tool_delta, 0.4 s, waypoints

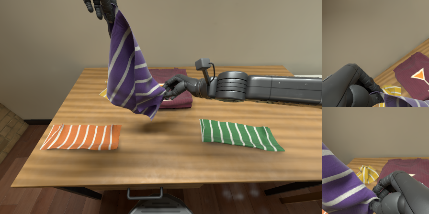R 9 336 344, -77 63 -9, -11 0 99, 0, tips 17 44 123, 21 59 124, 4 53 127, -12 51 122, -28 53 109. L -115 91 359, 0 99 15, 1 15 -99, 0, tips 14 -42 125, 23 -51 126, 3 -47 125, -12 -47 122, -28 -49 110. Base. Head 0 46. Camera 1374, 0 76 65, 100 0 0

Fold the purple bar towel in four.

R501500501500501500500t502525488i499488496m501489494r500501500l500500500 L500500500500500500501t504470485i496518492m501508496r500499500l500500500 B500500500
